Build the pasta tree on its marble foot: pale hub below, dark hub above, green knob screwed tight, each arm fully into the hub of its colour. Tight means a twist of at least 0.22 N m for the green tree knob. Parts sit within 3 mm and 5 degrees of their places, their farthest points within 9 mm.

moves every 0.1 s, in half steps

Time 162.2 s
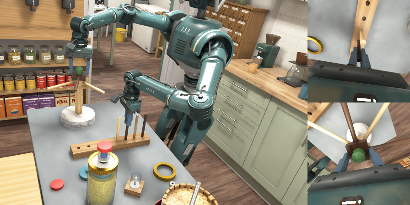C527 R430615519500600500401500488064e471552582 L492648482500600500453500588011e553593437

L499452501500500506500
L494454506500498508500
R500502500 L484468518499496518500
L474484537499496530500
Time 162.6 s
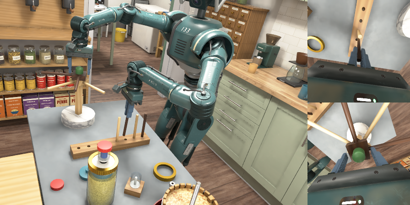C527 R430614519500600500401500488070e471551582 L491639484492600499452496587011e554590436

L472492551499496535500
L472498557497496537500
L474500554496496535500
R500498500 L477498551496498535500
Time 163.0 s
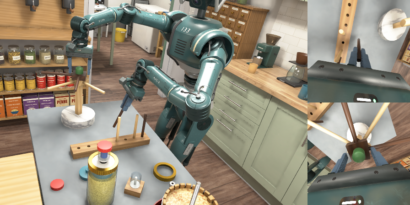C527 R430614519500600500401500488070e471551582 L485638495465594496452485586011e551595439

R500490497 L479494544497498537500
R500482497500496500500 L480492537499498535500
R500486497500474500500 L479490527497498534500
R500496500500448500500 L476490521496496535500
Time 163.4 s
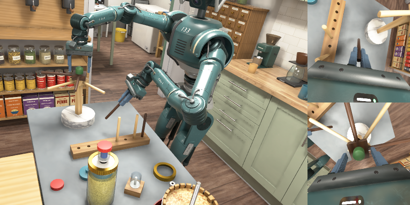C527 R430612519500600500402500480070e472551581 L480637503441581494456475586011e550601442

R500502500500424500500 L475488517497498537500
R500500500499406499500 L473484513497498537500
R500500500499402499500 L473482510496498535500
R499500501499398501500 L473480510496498535500
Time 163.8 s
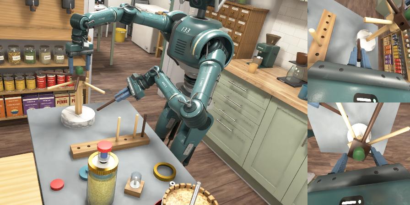C527 R430612519500600500435500424070e471552582 L474633507422562490462465586011e551606445

R500500500499398501500 L476476516497498537500
R500500500499400499500 L482472521497498537500
R500500500499400499500 L489468531497498537500
R500500500500398500500 L497464540497498537500
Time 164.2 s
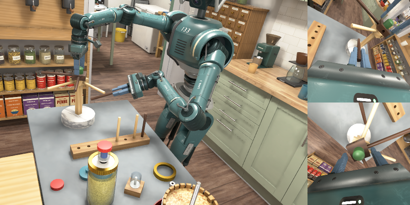C527 R430612519500600500507500400070e471553582 L470627512408538488472458586011e552612450

R500500500500398500500 L506460548500498537500
R500500500499400499500 L511458551501498535500e484534541
R500500500499400499500 L508462548500498537500e482530541
R500500500497400500500 L500468540500498534500e486524537
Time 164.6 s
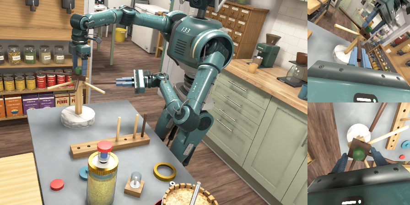C527 R430612519500600500575500434070e471554582 L472619523402511487483452586011e549620459

R500500500499400501500 L487480521501498521500
R500500500500404500500 L477492503500498508500
R499500499499416499500 L482498496499500504500
R499502499499436499500
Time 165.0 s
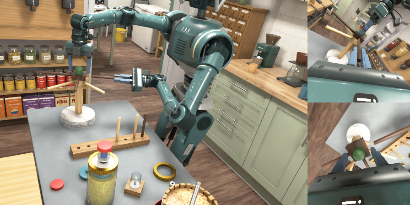C527 R430612519500600500600500499070e470555583 L469616525401500486487450586011e547621462

R500506500500464500500 L500500500
R503510500
R500510500
R499506501500500500500
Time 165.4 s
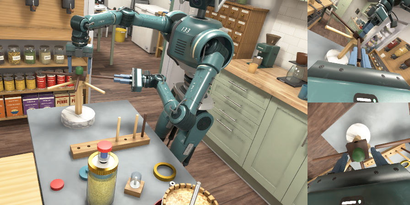C527 R430613519500600500599500515070e470556583 L469616525401500486488450586011e547621462

R500502500
hold
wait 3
R500502500
hold
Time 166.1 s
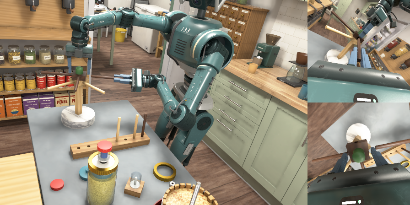C527 R430614519500600500599500515070e470556583 L469616525401500486488450586011e547621462

hold
hold
R499500499500500500460
R499500499500500500460
R500500500500500500460
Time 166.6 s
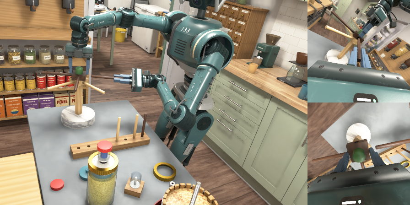C527 R430614519500600500599500515060e470556582 L469616525401500486487450586011e547621462

R500500500500500500460
R500500500500500500490
R500500500500500500490
R500500500500500500490
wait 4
L492500500501498499500
L482500499500496497500
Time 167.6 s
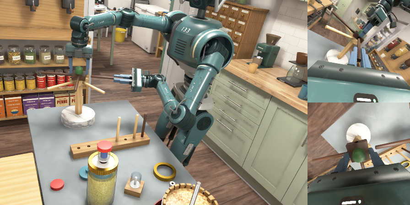C527 R430614519500600500599500515059e470556582 L469616525401501486487450586011e546621462

L477498497
L479500496
L483500497
L487500499
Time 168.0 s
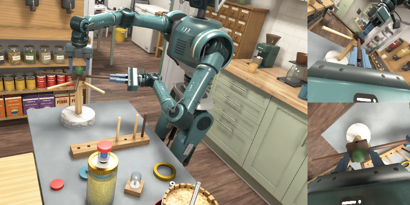C527 R430614519500600500599500515059e470556582 L464616524401502484485450586011e544621463

L487500499
L487500499
hold
hold
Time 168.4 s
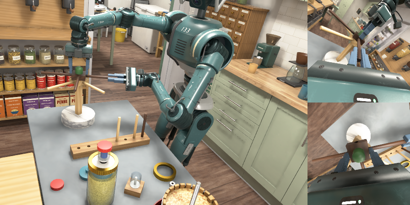C527 R430614519500600500599500515059e470556582 L462616524401502484485450586011e543621463

hold
L487500496
L479500496
L475500494
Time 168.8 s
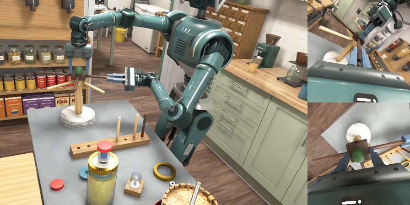C527 R430614519500600500599500515059e470557582 L460616524401501484486450586011e543620463

L475500494
L480500494
hold
hold
L500500497
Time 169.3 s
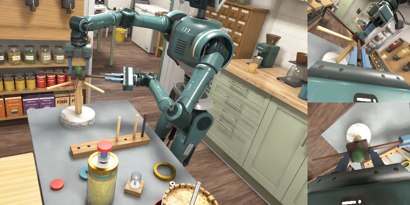C527 R429614519500600500599500515059e470557582 L458616524401502484486450586011e542620463

L510500499
L511500500
hold
hold
L500500500
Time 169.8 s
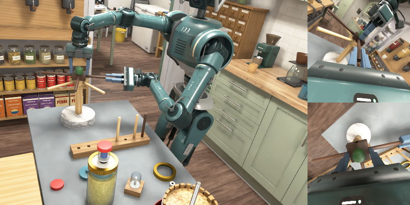C527 R430614518499600500599501515059e470556582 L459616524401502484485450586011e542620463

hold
hold
hold
L500500500500500500500
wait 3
L500500500500500500516
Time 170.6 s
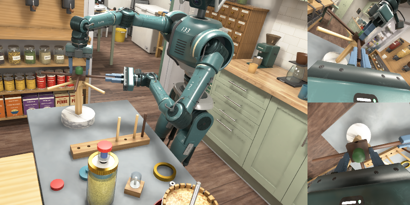C527 R430614518500600500599500515059e470556582 L459616524401502484486450586011e542620463

hold
hold
hold
hold
hold
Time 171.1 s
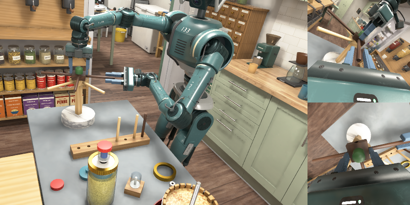C527 R430614518500600500599500515059e470556582 L459616524401502484486450586027e542620463

L524500504
L548498509
R501500501 L561498510
R501500501500502500500 L558500510501500499500
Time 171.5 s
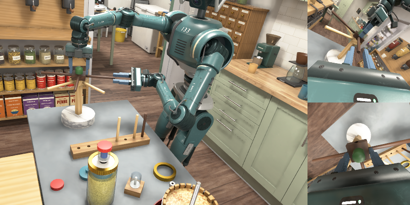C527 R430614519500600500599500515059e470556582 L469616525401502485486450586027e546622463

R501500501500508500500 L540510514503504492500
R500500500501516499500 L520524517503510480500
R500500500501524499500 L496540516503512472500
R500500500500530500500 L477550511500512469500e483486491
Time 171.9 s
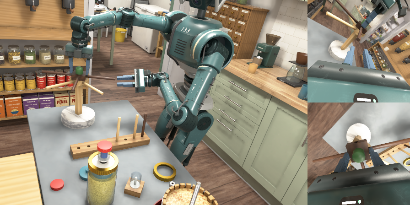C527 R430614518499600500600501507059e470556582 L472621528402516491484451585027e549623462

R499500501500534500500 L476548499499510467500
R499500501500536500500 L486540480497508466500
R500500500500534500500 L499528462496506465500
R500498500500534500500 L509516449494504463500
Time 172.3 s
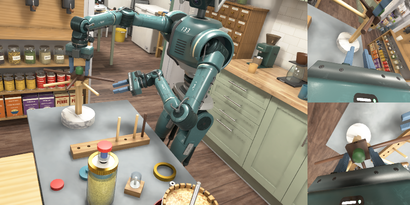C527 R430614519499600500599501487060e470556583 L469630524408540496477457588027e547617457

R500498500500536500500 L517506441496500465500
R500498500500536500500 L521502436496500465500
R500498500500534500500 L521502436497500463500
R499498501500534500500 L519502439499498465500
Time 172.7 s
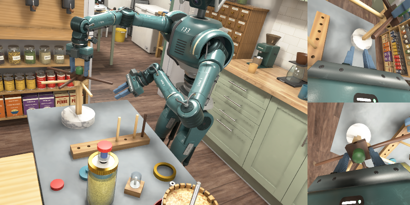C527 R430615519500600500593500463061e470556583 L474631509425566495466469589027e549607447

R497498500500534500500 L513504445500498463500
R499496501500534500500 L509508449501498465500
R500496500500534500500 L504510453501498465500
R501496499500532500500 L503512458503498463500
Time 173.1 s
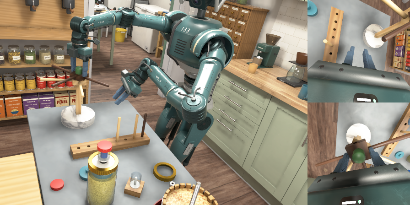C527 R430615519500600500583500444061e470556583 L475633498445584494458478588027e549598441

R501496499500528500500 L503508460504500465500
R500496500500522500500 L506506458504500465500
R500496500500514500500 L511500455507500465500
L518492451507500465500
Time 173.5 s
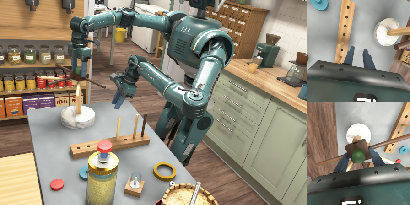C527 R430615519500600500576500435061e470556583 L477633488470595499453487587027e548592439

R500496500500506500500 L527486451504500465500
L534484452503500466500
L531494460501502467500
L524508473500502472500
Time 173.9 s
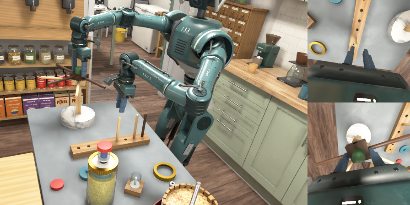C527 R430615519500600500576500435061e470556582 L483631478495600501452497588027e549588437

L516522487500502483500
L506530497
L501522499
hold
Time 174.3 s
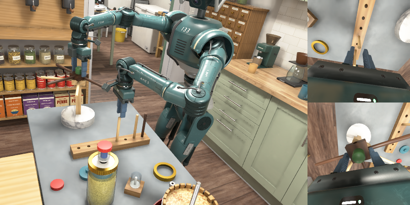C527 R430615519500600500576500435061e470556582 L484636477500600501452499588027e548589437

hold
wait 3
R503494500 L501500501
hold
hold
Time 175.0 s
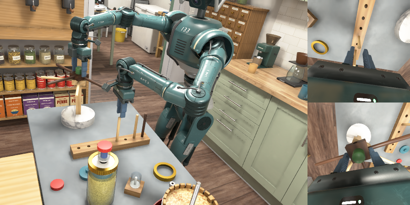C527 R430615519500600500575500434061e470556583 L484636477500600501452499588027e548589437

hold
R500494500500496500500 L497516500499500499500
R500494500500490500500 L493534499497500500500
R501494501500488500500 L494544500
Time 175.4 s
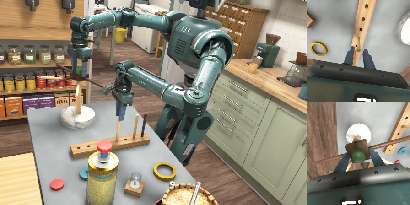C527 R430615519500600500579500438060e470556582 L483641477500600500452500588027e548590438

R501494501500490500500 L500546500
R500494500500494500500 L501542499
L500536500
L500520500
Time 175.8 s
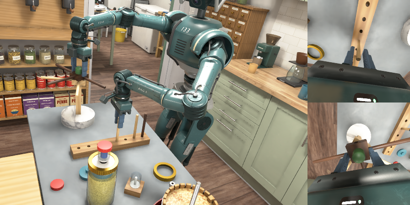C527 R430615519500600500581500441059e470556582 L483650477500600500452500588027e549594439

L501506501
hold
L500500500500500500473
hold
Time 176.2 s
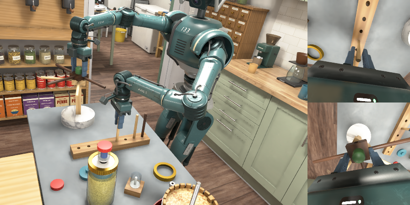C527 R430615519500600500581500441059e470556582 L483650477500600500452500588019e549594439

hold
L501498501
hold
hold
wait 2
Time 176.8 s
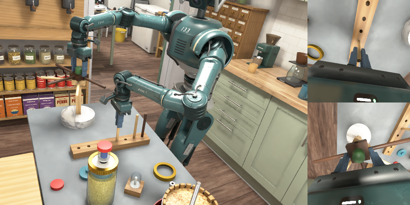C527 R430615519500600500581500441059e470556582 L483650477500600500452500588011e549594440

L500480500
L500460500
L500452500499500504500
L496454501496502510500
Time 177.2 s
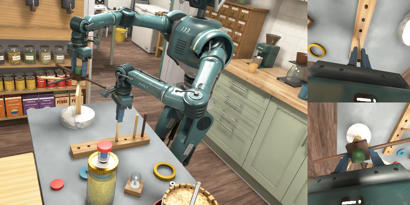C527 R430615519500600500581500441059e470556582 L483642477498600499453500588011e548592439

L483470508490504518500
L469486517487504527500
L466496531486504531500
L472500540486506534500
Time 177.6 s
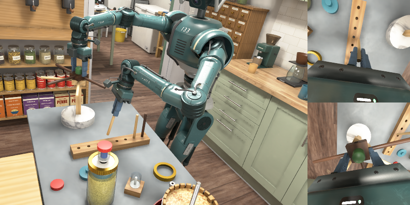C527 R430615519500600500581500441059e470556582 L477639482477597489456500590011e547592439

L480498548486506534500
L489496551486506534500
L494494551487506533500
L498492549487506533500
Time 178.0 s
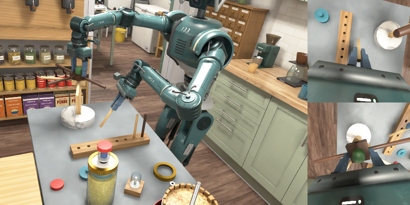C527 R430615519500600500581500441059e470556582 L474638493453586481460498592011e545597442

L498490544487508533500
L494490540489508534500
L489492534489508534500
L484492527489506534500
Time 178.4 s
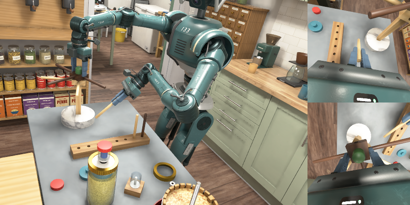C527 R430615519500600500581500441059e470556582 L473636500434571478465497594011e543602446

L480494525489506534500
L476494527487508535500
L476490530487508535500
L483486534489506534500
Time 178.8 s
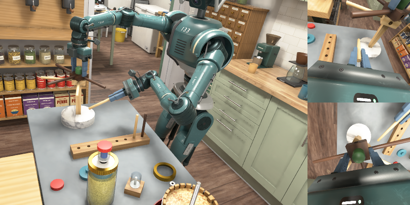C527 R430615519500600500581500441059e470556582 L468635507416549476471498596011e542607450

L491480542491506534500
L501474552490508535500
L513466558490508535500e479524535
L521460561489506534500
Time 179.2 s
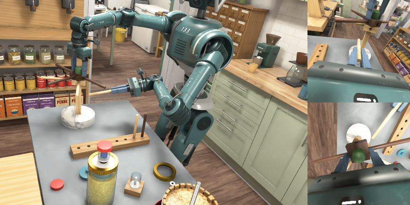C527 R430615519500600500581500441059e470556582 L469628519405521478477498597011e539613457

L520460554489506534500
L513468541491506531500
L494480520496504521500
L480492503497502511500
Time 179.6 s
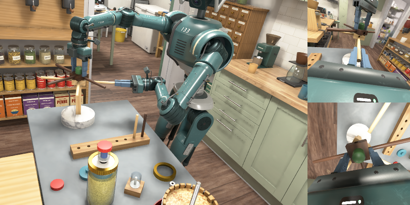C527 R430615519500600500581500441059e470556582 L469623527402501481481500598011e536616463

L484498499
L494498500
L500498500
hold
hold
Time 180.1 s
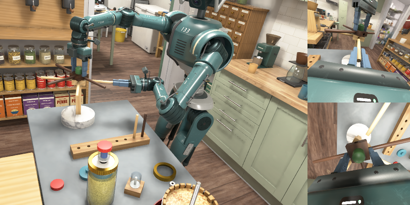C527 R430615519500600500581500441059e470556582 L468622526402500481481500598011e535616463

hold
L492500500
L482500499500498497500
L480500497
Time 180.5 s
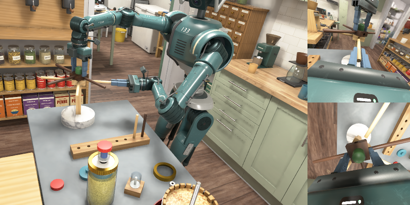C527 R430615519500600500581500441059e470556582 L465622526402501480480500598011e534616463

L483500497
L486498497
L487498499
L489500497
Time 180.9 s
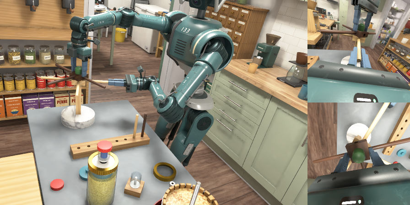C527 R430615519500600500581500441059e470556582 L462622526402501480480500598011e533615464

R503496500 L489500497
L487500496
hold
hold
L496500499
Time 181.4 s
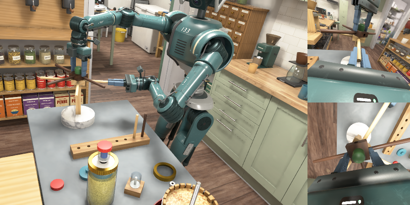C527 R429615519499600499581500442059e470556582 L462622526402501480480500598011e533615464

L501500499
L503496497
L503492497
R504496501 L500494500
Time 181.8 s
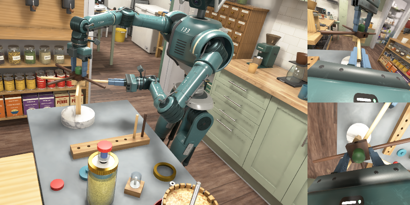C527 R430615519499600500581501442059e470556582 L462622525402502481481500598011e533615463

L500498506
L499502507
L500506506
L500508503e496496501
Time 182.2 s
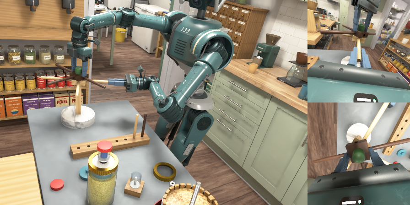C527 R430615519499600500581501442059e470556583 L462622526402501480480500598011e533615464

L500510500500502500500
L500508497
L500506494
L501500493
